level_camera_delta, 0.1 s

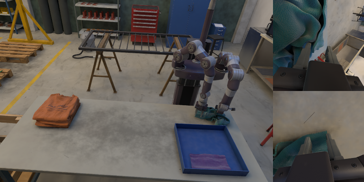R 608 1096 1203, 0 100 0, -89 0 46, 40. L 797 1061 1237, 29 71 64, 30 -71 64, 40. Base. Camera 1952, 3 58 81, 100 -5 0

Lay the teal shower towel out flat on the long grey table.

R500512500500500500500 L506504513499500500500 B500500500
